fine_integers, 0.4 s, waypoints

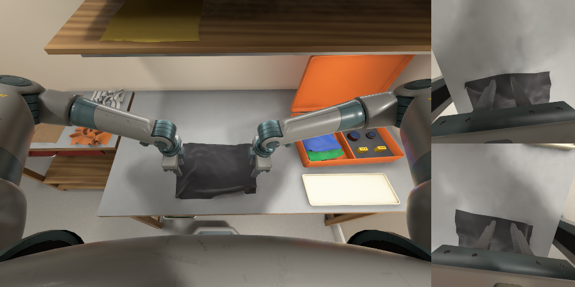R 432 -162 832, 0 2 -100, -100 2 0, 43. L 435 153 832, 0 -2 -100, 100 -1 0, 42. Base. Head 0 58. Camera 125 0 1537, 53 0 -85, 0 -100 0
43158,-16208,83166,-21958,22325,265,4300,43486,15312,83231,22205,21971,-206,4161,0,0,0,-2,10139

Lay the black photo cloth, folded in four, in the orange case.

43528,-16212,82350,-21961,22327,93,4300,43871,15403,82342,22256,22018,-129,4161,2,6,-2,-29,10131
